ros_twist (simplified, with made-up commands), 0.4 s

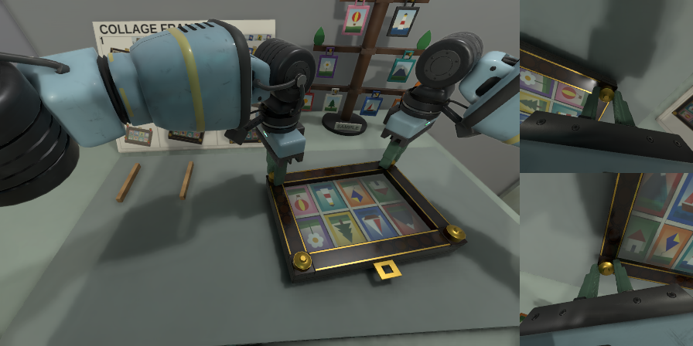R 577 -346 64, 2 0 -100, -50 87 -1, 26. L 561 -78 64, 0 0 -100, 97 25 0, 25. Base. Camera 250 -9 377, 71 -8 -70, -11 -99 0

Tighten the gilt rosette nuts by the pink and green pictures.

right_twist: {linear: {x: 0.001, y: 0.001, z: 0.000}, angular: {x: 0.02, y: 0.00, z: -0.78}}
right_gripper: {position: 0.018}
left_twist: {linear: {x: 0.001, y: 0.000, z: 0.000}, angular: {x: 0.00, y: 0.00, z: -0.77}}
left_gripper: {position: 0.019}
cmd_vel: {linear: {x: 0.000, y: 0.000}, angular: {z: 0.000}}
